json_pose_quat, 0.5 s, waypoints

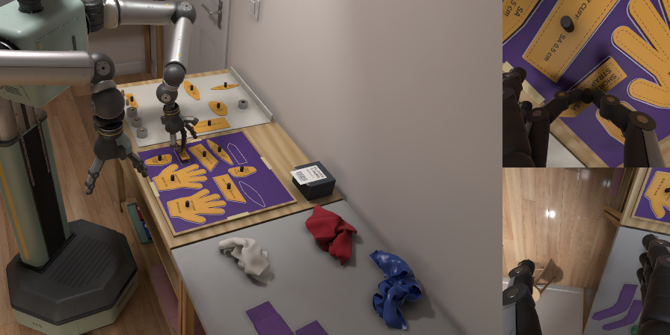R 491 -302 339, -1 0 -100, 50 87 0, 126, tips 0 -75 145, 23 74 147, 0 74 147, -23 74 147. L 427 236 54, 22 4 -97, 0 -100 -4, 8, tips 0 15 144, 23 -77 145, 0 -11 146, -23 -78 145. Base. Camera 1064 -1123 1197, -19 75 -63, 94 32 10
{"right": {"position": [0.491, -0.302, 0.339], "rotation": [0.004, -0.258, -0.966, 0.000], "gripper": 0.126, "thumb": [0.000, -0.075, 0.145], "index": [0.023, 0.074, 0.147], "middle": [0.000, 0.074, 0.147], "ring": [-0.023, 0.074, 0.147]}, "left": {"position": [0.427, 0.236, 0.054], "rotation": [0.020, -0.993, 0.003, -0.113], "gripper": 0.008, "thumb": [0.000, 0.015, 0.144], "index": [0.023, -0.077, 0.145], "middle": [0.000, -0.011, 0.146], "ring": [-0.023, -0.078, 0.145]}, "base": [0.000, 0.000, 0.000]}

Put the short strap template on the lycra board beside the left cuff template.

{"left": {"position": [0.427, 0.236, 0.035], "rotation": [0.020, -0.993, 0.008, -0.112], "gripper": 0.000, "thumb": [0.000, 0.003, 0.139], "middle": [0.000, 0.008, 0.137]}}
